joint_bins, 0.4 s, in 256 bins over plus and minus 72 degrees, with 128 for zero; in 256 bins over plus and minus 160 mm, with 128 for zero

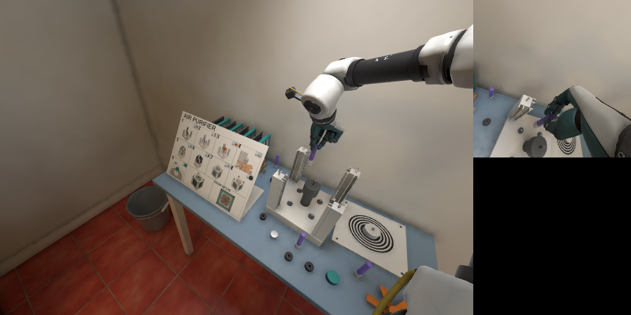R joints -18 134 88 -86 64 -87, 468 -501 267, 0 0 -100, 22 -98 0, 7, tips 16 34 124, 24 56 126, 7 56 125, -10 43 56, -22 42 51. Torso joints 269. Base. Head -24 34. Camera 122 -41 618, 70 -33 -63, -40 -91 4

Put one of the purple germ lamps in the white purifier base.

126 128 129 127 127 130 0 128 128 128 128 128 128 128 128 128 128 128 128 128 128 128 128 128 128 128 128 128
